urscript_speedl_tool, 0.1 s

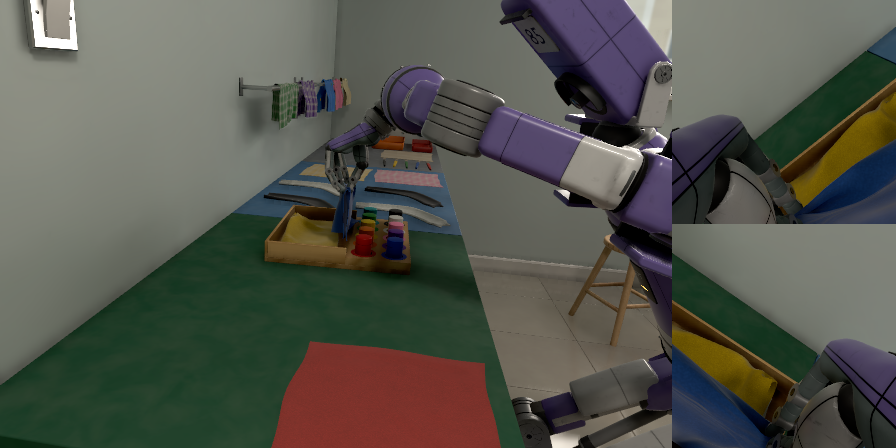R 47 262 1218, -3 100 -8, -100 -2 6, 0, tips 15 36 122, 21 47 125, 4 44 124, -13 47 122. L 26 229 1018, -3 100 -9, 99 2 -13, 0, tips 16 -32 123, 21 -47 124, 4 -45 124, -13 -47 121. Base. Camera 385, 2 29 96, 100 -6 0

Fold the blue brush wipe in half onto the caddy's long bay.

speedl(in_tool([0.000, 0.010, 0.010, -0.01, -0.08, -0.09]), a=5) # right
rq_move(255) # right
set_thumb([0.000, 0.000, 0.000]) # right
set_index([0.000, 0.000, 0.000]) # right
set_middle([0.000, 0.000, 0.000]) # right
set_ring([0.000, 0.000, 0.000]) # right
speedl(in_tool([-0.019, -0.004, 0.032, 0.00, 0.00, 0.00]), a=5) # left
rq_move(255) # left
set_thumb([0.000, 0.000, 0.000]) # left
set_index([0.000, 0.000, 0.000]) # left
set_middle([0.000, 0.000, 0.000]) # left
set_ring([0.000, 0.000, 0.000]) # left
set_base([0.000, 0.000, 0.00])
